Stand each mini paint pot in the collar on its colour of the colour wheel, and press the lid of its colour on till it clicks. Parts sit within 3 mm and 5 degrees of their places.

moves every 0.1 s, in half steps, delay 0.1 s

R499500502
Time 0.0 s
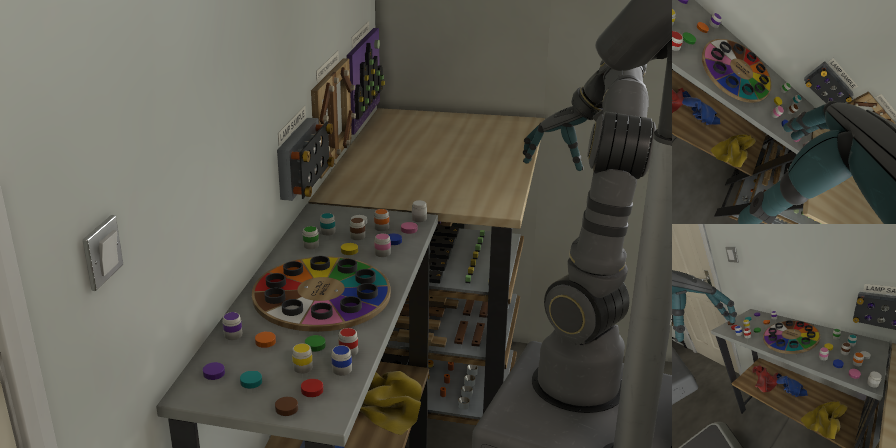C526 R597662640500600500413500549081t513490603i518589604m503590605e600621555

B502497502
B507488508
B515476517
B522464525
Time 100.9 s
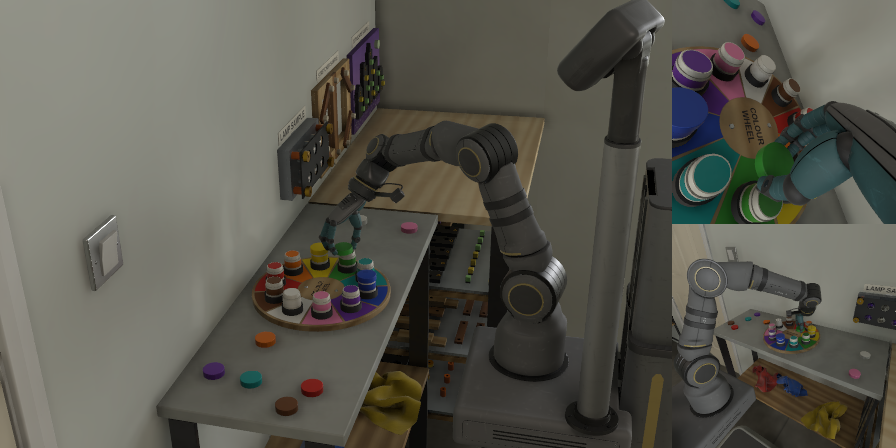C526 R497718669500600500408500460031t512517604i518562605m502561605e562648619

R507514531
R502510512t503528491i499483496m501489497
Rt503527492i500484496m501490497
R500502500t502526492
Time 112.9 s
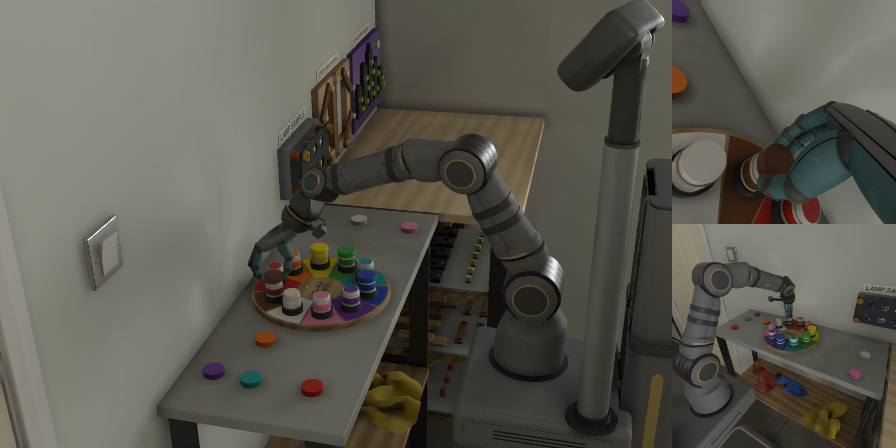C526 R461721645500600500400500494032t513518604i517562605m503563605e553651615

R501512502t501518495i500488497m501494498
Rt500506499i500496500m500498500
Rt500499500i500501500m500501500
Rt500499500i499501500m500501500
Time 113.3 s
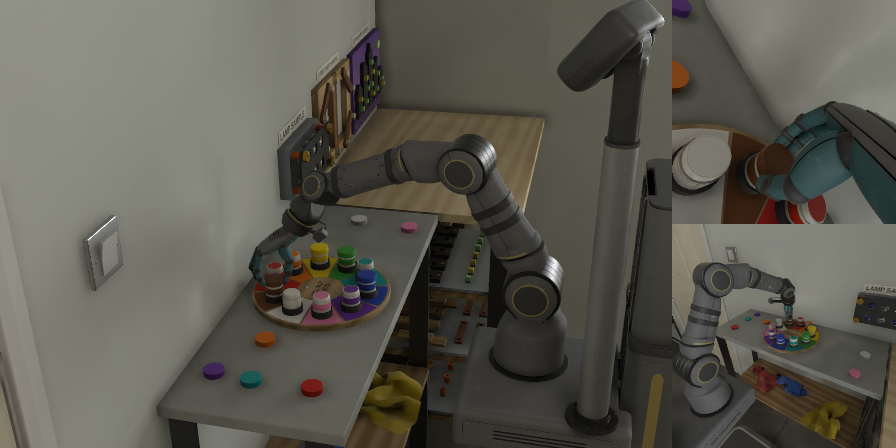C526 R461723645500600500400500494033t513517604i518563605m503564605e553651616

Rt500499500i499502500m500502500
Rt500498500i500502500m500502500
Rt500493500i500505500m500506500
Rt500492500i500506500
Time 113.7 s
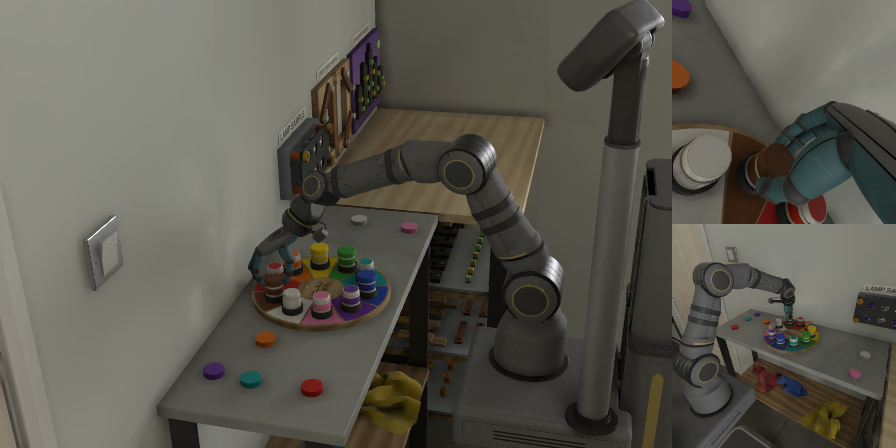C526 R461723645500600500400500494038t513515604i517565605m503566605e553651616

Rt500495500i500504500m501503500
R500496500i500501500
R500482500
R498468501t500504500i500497500m500497500
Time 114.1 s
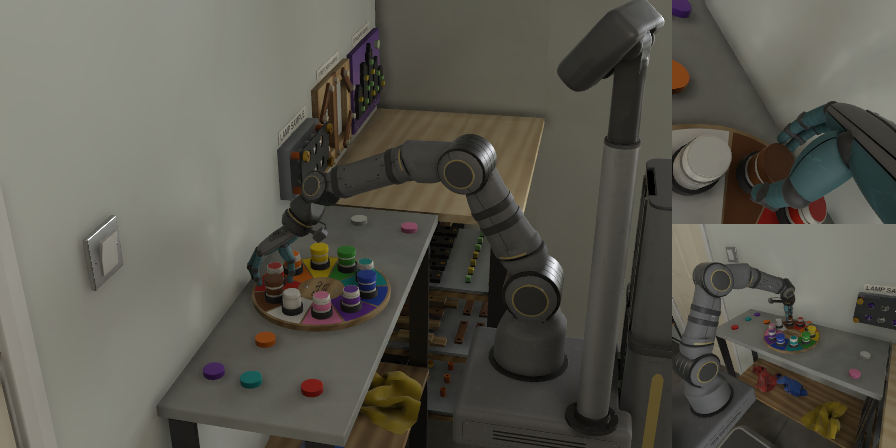C526 R461723645500600500400500494048t513509604i517570605m504570605e553651616

R500472503t500510500i500492500m500492500
R498486504t500512500i500488500m500488500
Rt500511500i500488500m500488500
R500502503t500510500i500489500m500489500
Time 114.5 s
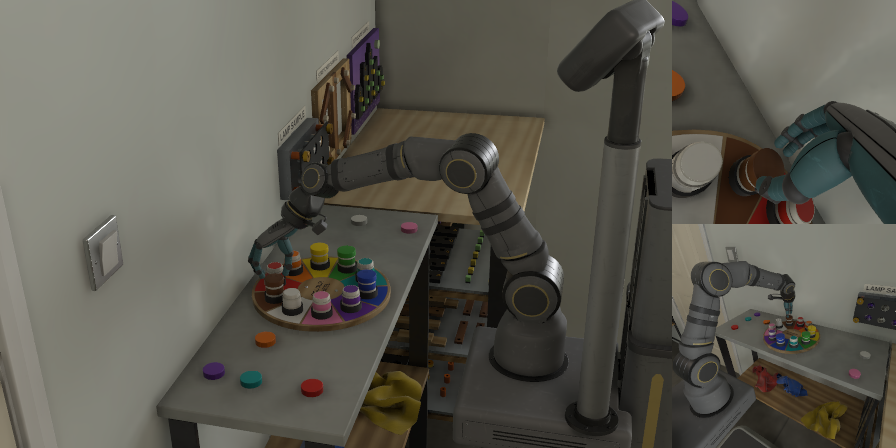C526 R461719645500600500400500494030t513518605i517561606m504561606e553651615

R501504502t500509498i500494499m500497499
R501504502t500499500i500498500m500498500
R498504501t500502500i500499500m500498500
R498508501t501511497i500491498m500494499
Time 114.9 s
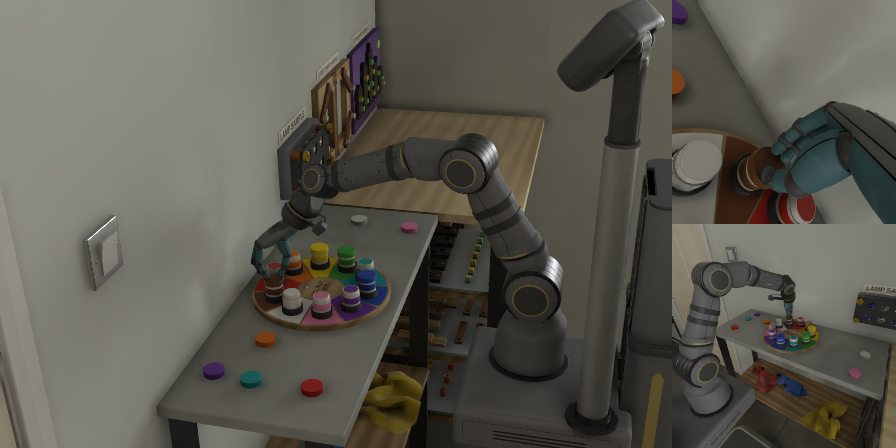C526 R461719646500600500400500494017t513525604i517553605m504555605e553651615

R500514500t500500501i500499500m500498500
R500522500t500504499i500496499m500498499
R503530500t499496502i500504501m500501501
R501540502t499495501i500505501m500502501
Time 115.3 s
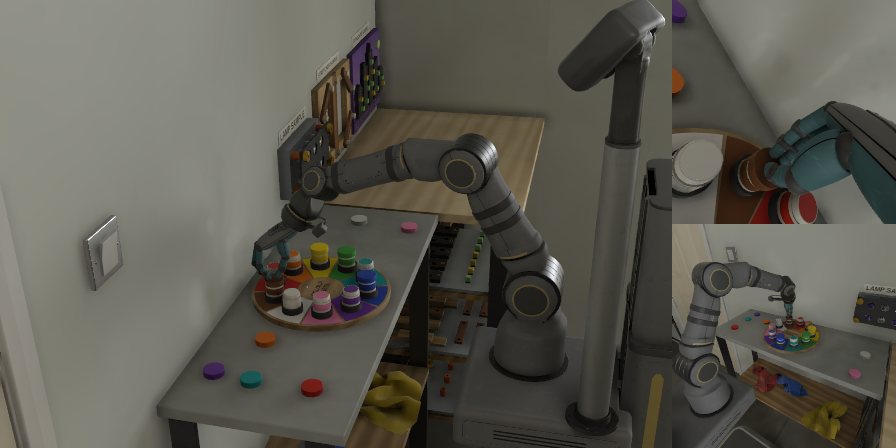C526 R460720646499600500400499494006t513531603i517549604m504551604e553651615

R501540502t499494502
Rt499492502i500505501
Rt499491503i501506502m500502502
Rt499496501i500503501m500501501
Rt500502500i500499500m500499500
R500534500t500504499i500498500
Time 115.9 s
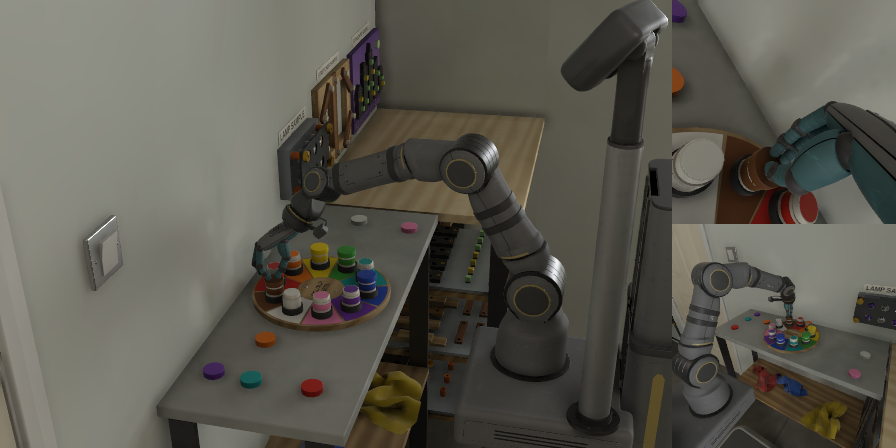C526 R461720646498600500400498494006t513531603i518549604m504551604e553651616

R500514500t500501500i500500501m500500501
R500490497t499494501i500505501m500504501
R499476483500498497500t499485502i500513501m500511501
R497466459502496499500t499479502i500521501m500515501
R493468425500494500500t500478502i500520501m500518501
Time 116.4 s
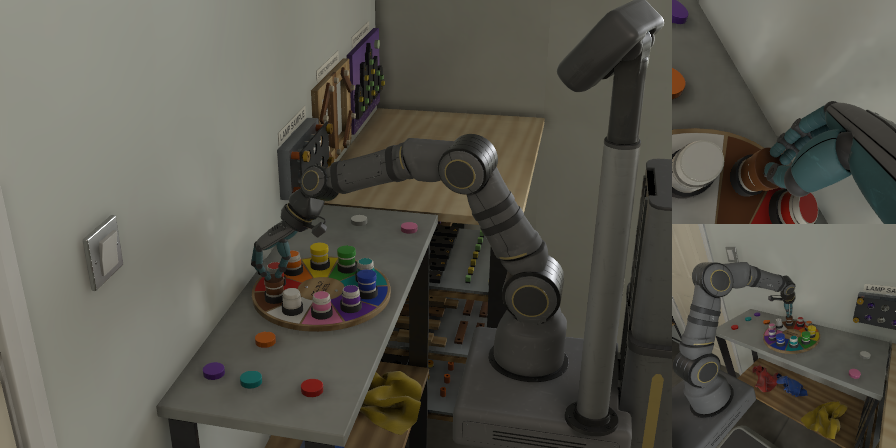C526 R460719645500600500400500494013t513528603i518553605m504554605e553651615

R488480398500490500500t500485500
R486490379500488500500t500492500i500506500
R487496368500488500500
R486498364500488500500
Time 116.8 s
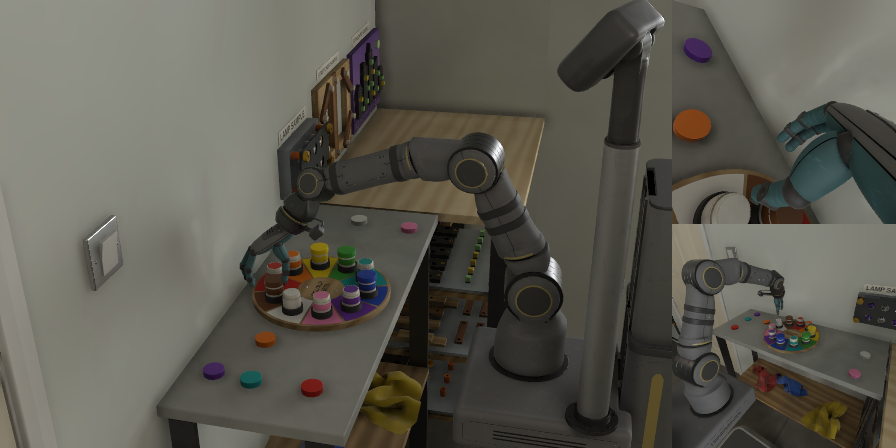C526 R459715629500600500401500488051t512508605i518572605m504571606e556649610

R486500364500488500500
R484502365500488500500
R486506367500488500500
R485514369500488500500
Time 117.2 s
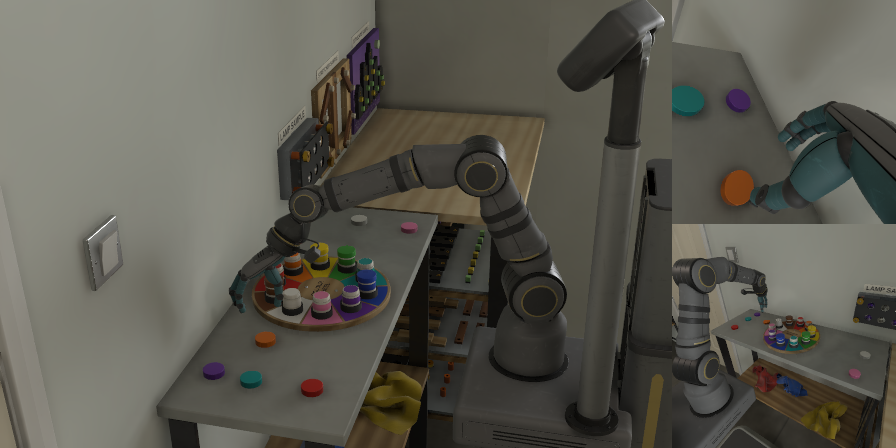C526 R456715605500600500402500481053t512506605i518572605m504572606e557648605

R486526377498488501500
R489540402497490500500
R492548431
R496546464
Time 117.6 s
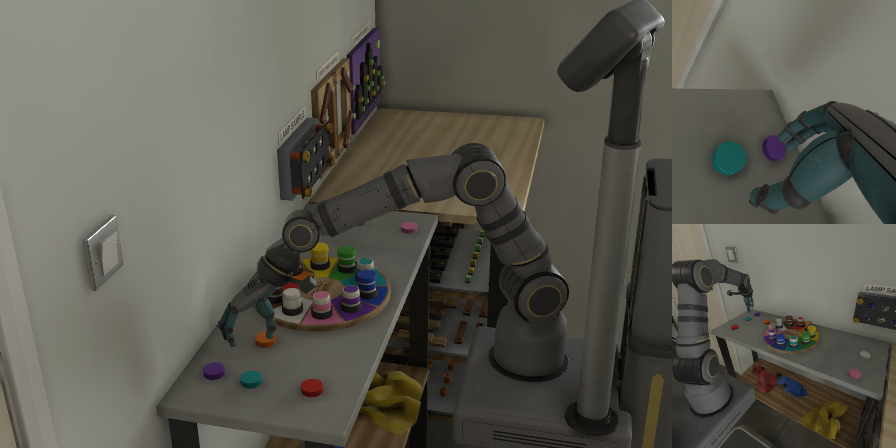C526 R454719583500600500403500474053t512506605i518572605m504572606e553650599

R500538484500498500500
R500520497
hold
R500502503
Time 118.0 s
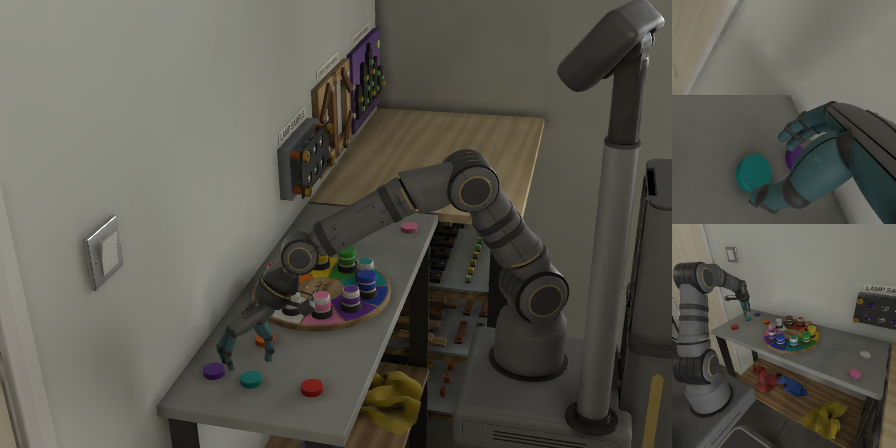C526 R453726578500600500404500473053t512506605i518572605m504572606e551652598

hold
hold
R500518503
R500536503
R500548503
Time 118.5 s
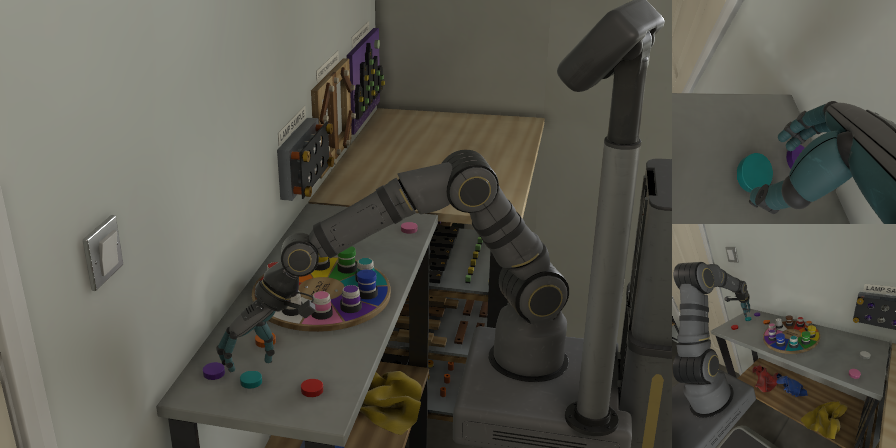C526 R453727578500600500404500473053t512506605i518572605m504572606e550652598

R500542503
R501528502
R501514502t500503500i500497500m500497500
R500506500t500508500i500491500m500491500
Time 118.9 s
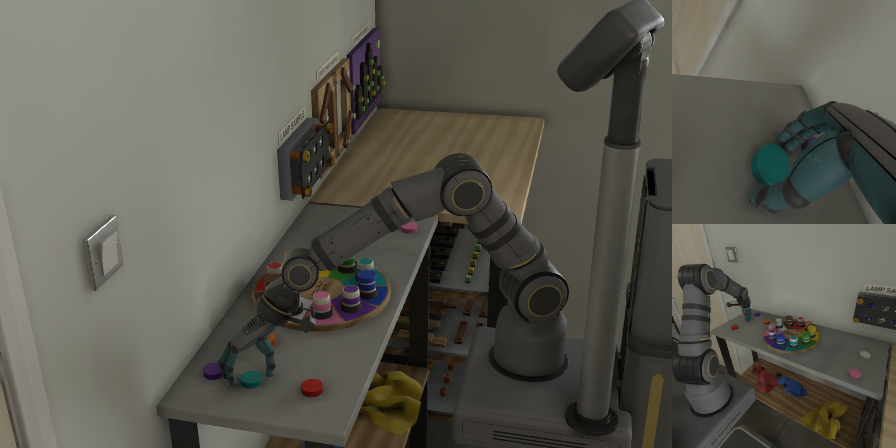C526 R453734578501600500404501473053t512506605i518572605m504572606e548653598

R498504501t500512500i500488500m500488500
Rt500511500i500489500m500488500
R501502502t501505499i500497499m500498499
R503488503t502519495i500489497m500495498
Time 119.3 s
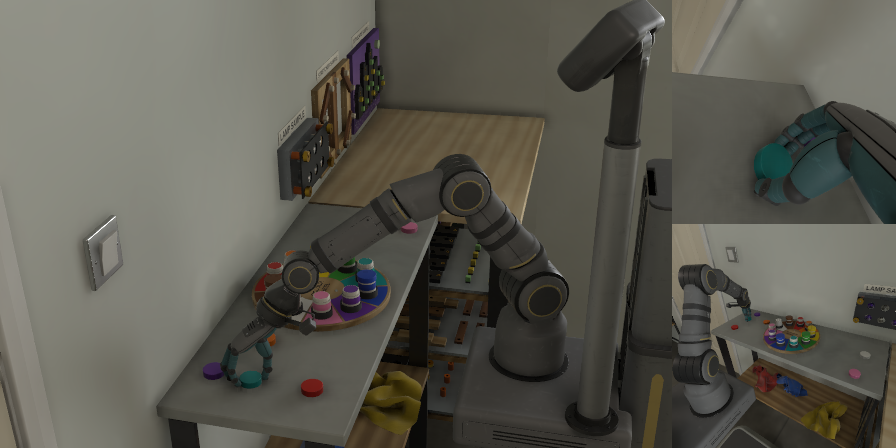C526 R453735578500600500404500473036t512515605i518563605m504563606e547654598

R504472505t504534487i499479493m500490496
R506444511500502500500t504539483i499474491m500487495
R513428523500504500500t504537484
R530424548500508500500t504538483i499471490m501484495
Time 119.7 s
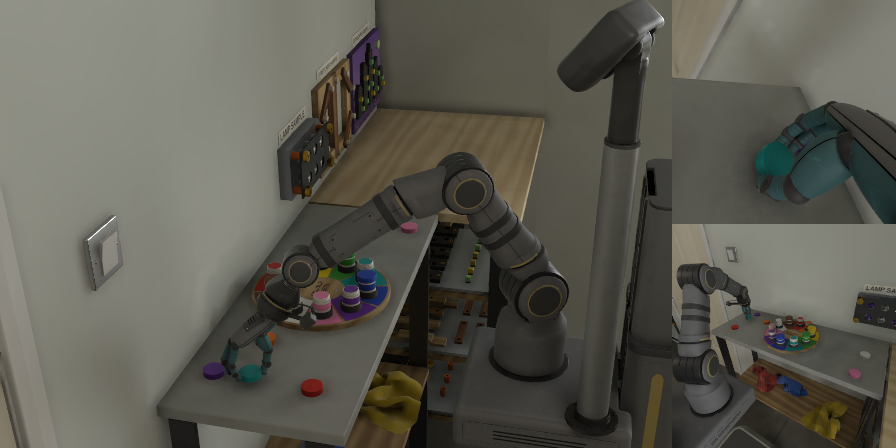C526 R454731579500600500404500473031t513519604i518562605m503563605e549652598

R546432574500510500500t503537483i499472490
R561450595500514500500t503535485i500474491m501486496
R567470606500514500500t501532488i503477494m501489497
R569486609500516500500t500528491i503480495m502490498
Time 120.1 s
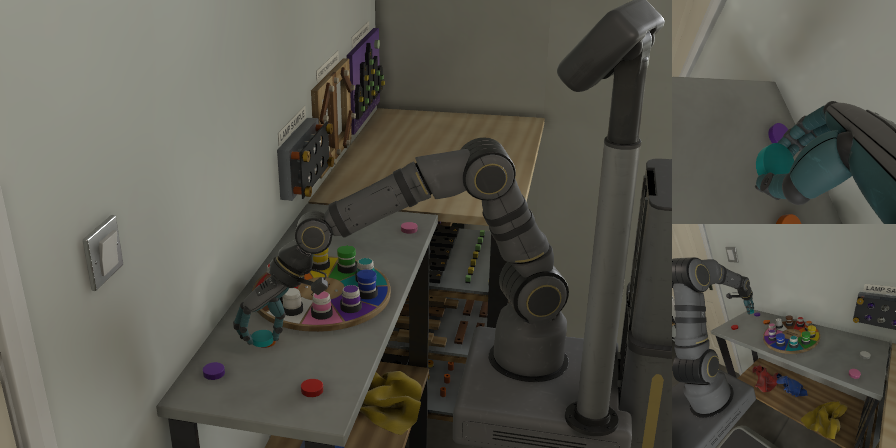C526 R461719589500600500402500479031t514518604i515562605m502562605e560647602

R570494610500516500500t500524493i501483496m502491498
R570498610500516497500t500520494i499486496m501492498
R570500610500516497500t502517496i498488497m500493498
R570500610500516497500t502515497i499489498
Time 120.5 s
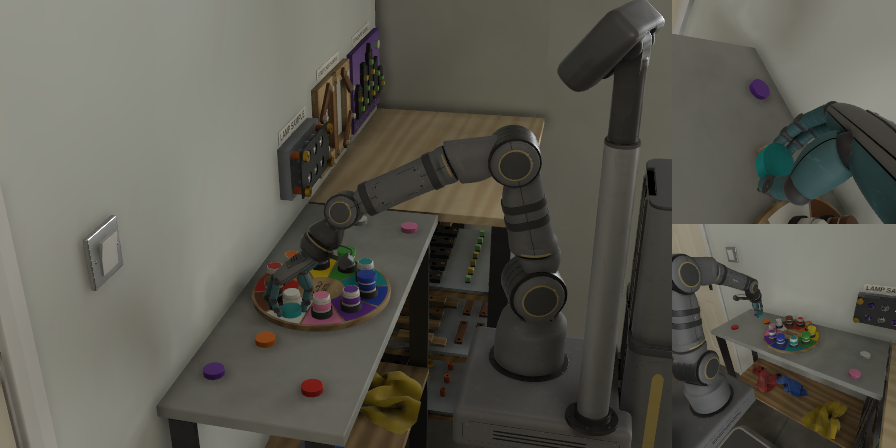C526 R473717609499600500401499488032t511517604i519561605m504563605e572644605

R570500610500516500500t503520495i499486497m501492498
R569500612500516500500t503525493i499484496m501491498
R569500612500516500500t503528491i499483495m501490497
R570500610502516499500t504529491i499482495
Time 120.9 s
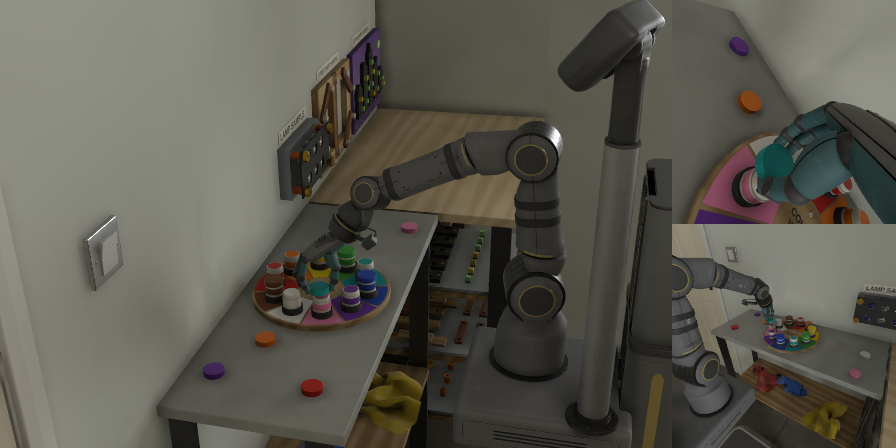C526 R485717628499600500400499498032t511516604i518561605m504562605e581643607

R570500610502514499500
R568502607502514499500
R564504603499514498500t504528491
R555508589499514498500t504526492i498483495
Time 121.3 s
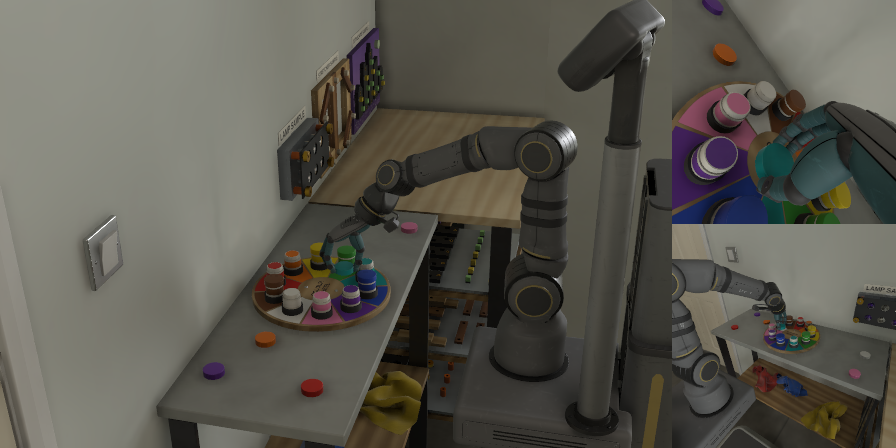C526 R498717647499600500400499507032t512517604i519561605m504562605e585643607

R546510574500512500500
R531512550t503525492i498484495m500491497
R517514530502504499500t503525493
Ri499484496
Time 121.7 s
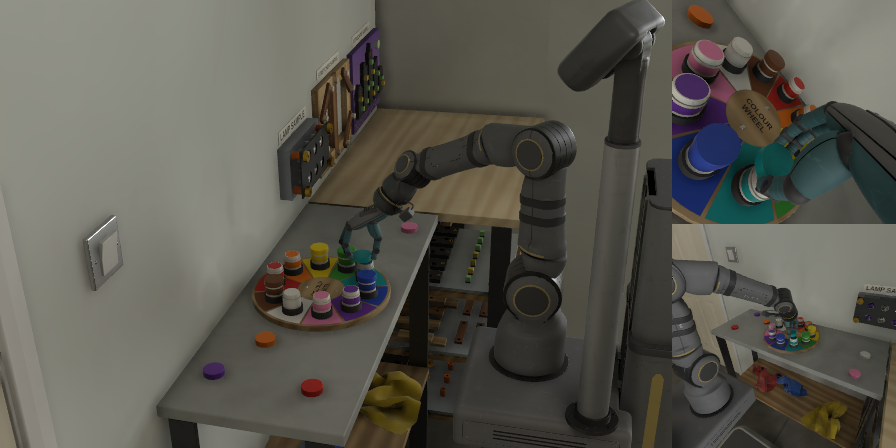C526 R507719661499600500401499514032t513517604i518561605m504562605e584643609

R501506504
hold
hold
R498500501
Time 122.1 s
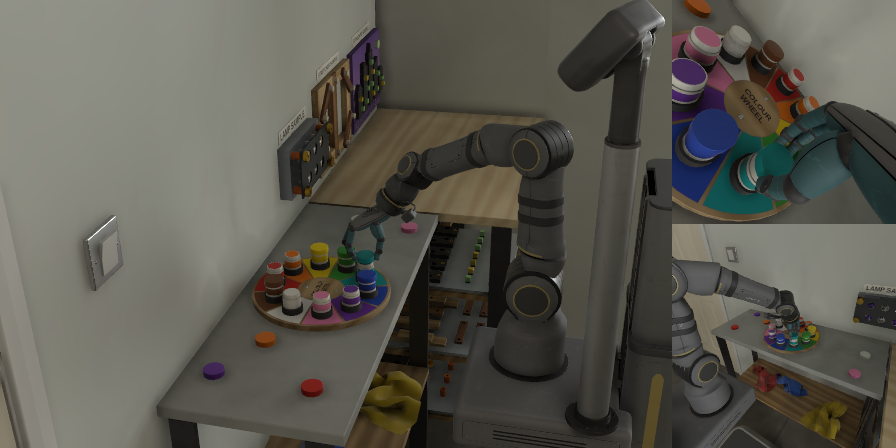C526 R508720662500600500401500515032t513517604i518561605m503561605e583643609

hold
R498504501
R497506500497500500500
R499510498
R498512501
R500514500
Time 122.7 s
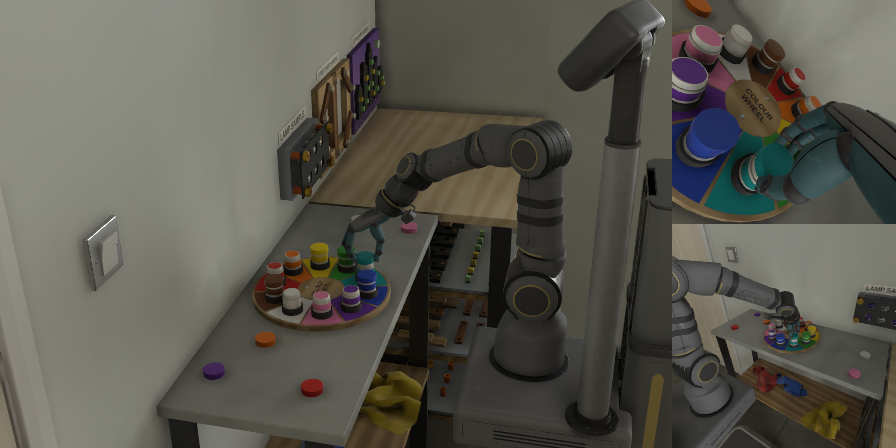C526 R507721662500600499401500515032t513517604i518561605m503561605e582643609

R498512501t501519495i499488497m501494498
Rt500506499i500496499m500498499
Rt500499500i500501500m500501500
R500500500t500499500i500501500m500501500
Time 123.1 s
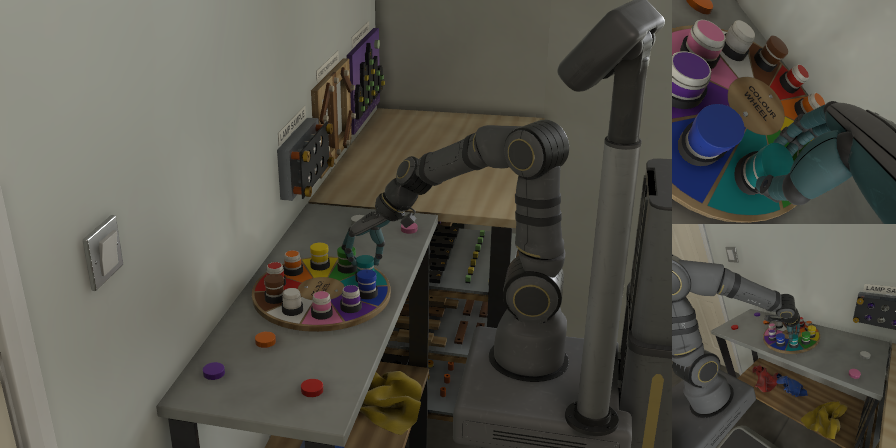C526 R507723662500600499401500515033t513516604i518561605m504562605e581643610

Rt500499500i500502500m500502500
Rt500498500i500502500m500503500
Rt500494500i500506500m500506500
Rt500493500i499507500m500506500
Rt500496500i499505500m500504500
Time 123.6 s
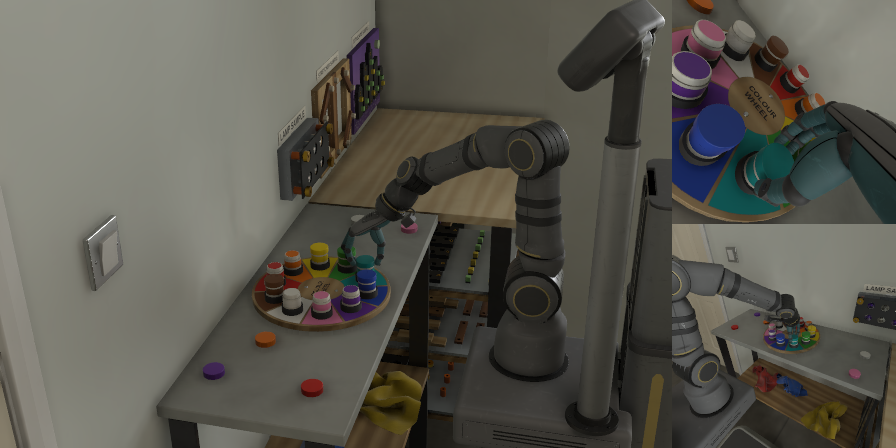C526 R508723662500600499401500515040t513513605i519565605m503566605e581643610

R498498501
R498482501
R500468503t500504500i500497500m500497500
R501472502t500510500i500492500m500492500
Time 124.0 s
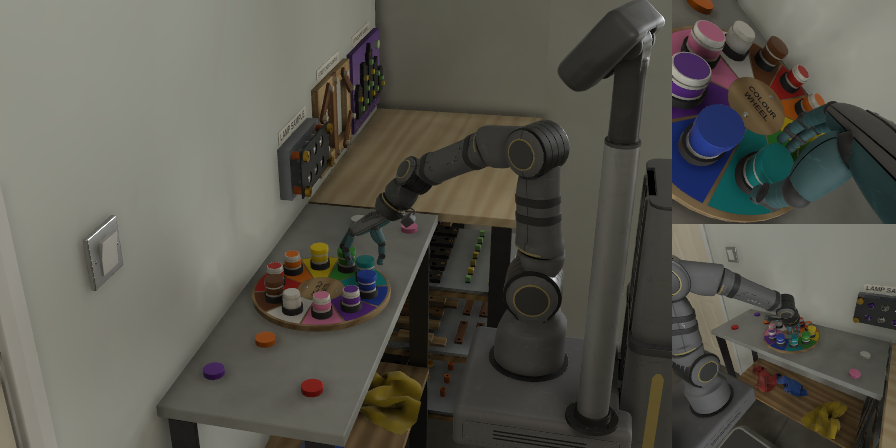C526 R507722662500600499401501515049t513509605i518570605m503569605e582643609

R501486502503500500500t500513500i500488500m500488500
R500500500t500512500i500488500m500488500
Rt500511500i500489500m500489500
R498504501t501509498i500493498m500497499
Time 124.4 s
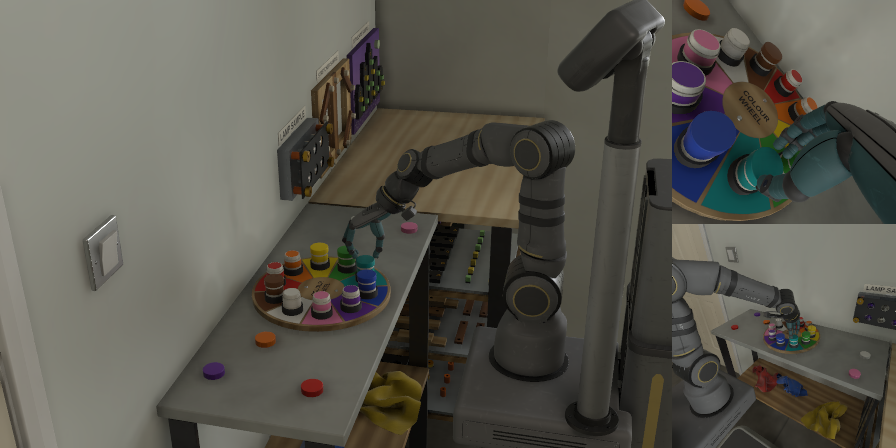C526 R508719663500600500401500515027t513520605i518559605m503559605e584643609

R498504501t500500499i500498500m500499500
R498506501t500501500i500498500m500499500
R500508500t501514495i500490497m500494498
R500514500t500499501i500499500m500499500
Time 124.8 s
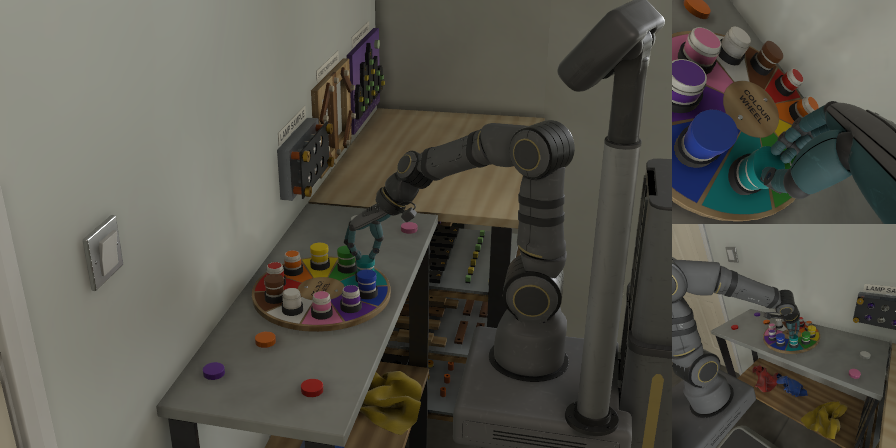C526 R508720662500600500401500515016t513525604i518553605m503555605e583643609

R500520500t500499500i500499500m500499500
R500526500t500503499i500498499m500499500
R501534502t501510496i499493498m500496499
R501532502
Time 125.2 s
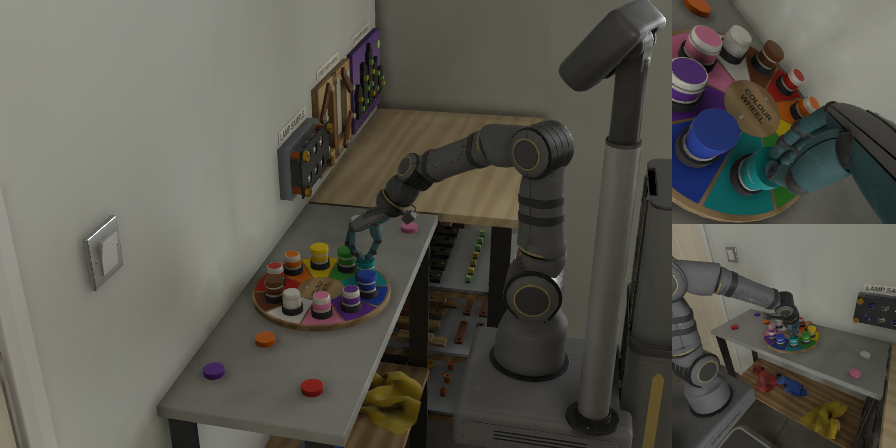C526 R508721662499600500401499515004t514532602i518547603m503551604e583643609

Rt501509497
Rt500505499i500498500m500500501
Rt500503500i500499500
Rt500500501i500501501
R503526500t500498501i500502501m500502501
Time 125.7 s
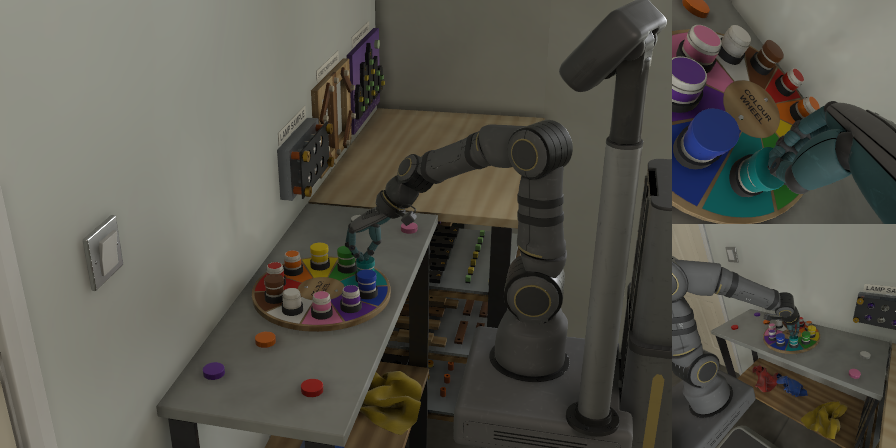C526 R507721662498600500401498515000t514537601i517545602m503548602e582643609

R503510500t499495502i500504502m500503502
R504490502t499490503i500507502m500505502
R509478514t499482504i500515503m500512503
R514470533500502500500t499476503i501521502m500518502
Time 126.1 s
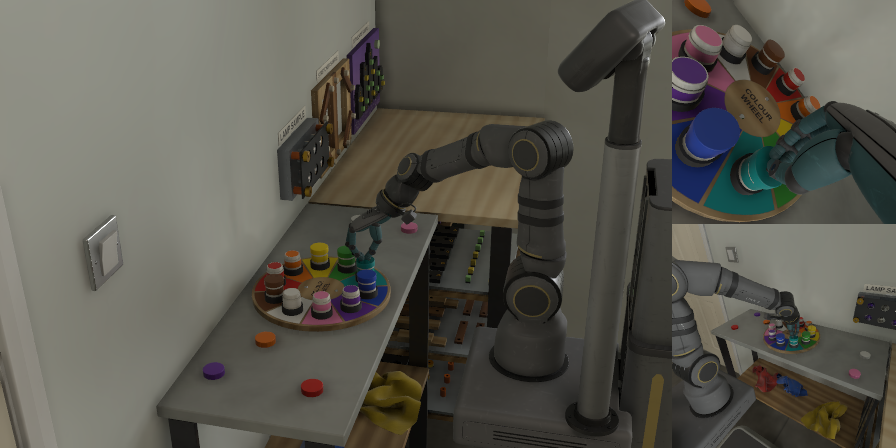C526 R508720663500600500401500515005t513532602i517549604m503551604e583643609

R526472559500506500500t500477501i500521501m500519501
R535482583500508500500m500514500
R543490599500510500500i500507500
R547496607500510500500t500497500
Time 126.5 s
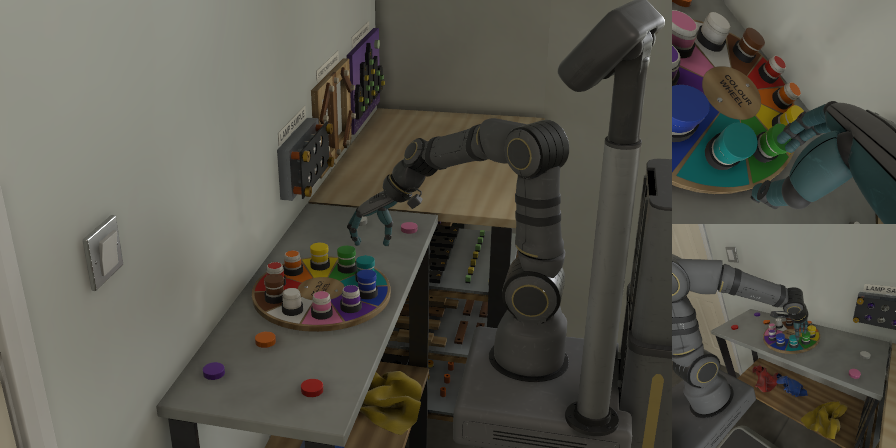C526 R513716673500600500402500518050t513508604i517571605m503571605e581643610

R548498611500510500500e431512536
R548500611502510499500e426520546
R548500611502512499500
R549500610502512499500
